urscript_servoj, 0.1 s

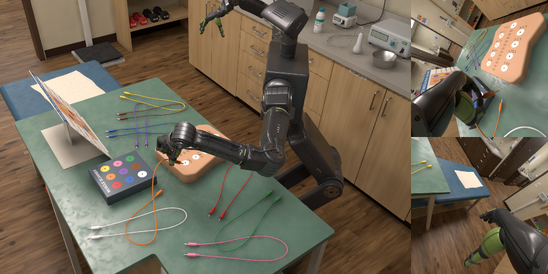R joints 82 90 -52 115 83 -87 33, 400 -429 1110, -1 1 -100, 99 -16 -1, 96, tips 15 -12 123, 21 106 124, 4 106 125, -13 107 122, -28 104 102. L joints -9 84 34 84 114 -89 -74, 392 520 1054, 24 10 -97, -41 91 -1, 0, tips 17 -34 107, 19 -49 108, 6 -45 63, -10 -43 56, -22 -42 51. Torso joints 399. Base. Camera 93 1521 1989, 13 -77 -62, -98 -18 1
servoj([1.4381, 1.5637, -0.9093, 2.0075, 1.4410, -1.5172, 0.5829]) # right
rq_move(0) # right
set_thumb([0.015, -0.012, 0.123]) # right
set_index([0.021, 0.106, 0.124]) # right
set_middle([0.004, 0.106, 0.125]) # right
set_ring([-0.013, 0.107, 0.122]) # right
set_little([-0.028, 0.104, 0.102]) # right
servoj([-0.1606, 1.4651, 0.5850, 1.4701, 1.9813, -1.5540, -1.2943]) # left
rq_move(255) # left
set_thumb([0.017, -0.034, 0.107]) # left
set_index([0.019, -0.049, 0.108]) # left
set_middle([0.006, -0.045, 0.063]) # left
set_ring([-0.010, -0.043, 0.056]) # left
set_little([-0.022, -0.042, 0.051]) # left
set_torso([0.399])
set_base([0.000, 0.000, 0.0000])

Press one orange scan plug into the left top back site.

servoj([1.4365, 1.5654, -0.9105, 2.0090, 1.4406, -1.5143, 0.5835]) # right
servoj([-0.1693, 1.3852, 0.6659, 1.5780, 1.9742, -1.5709, -1.4372]) # left
set_thumb([0.018, -0.043, 0.103]) # left
set_index([0.021, -0.041, 0.102]) # left
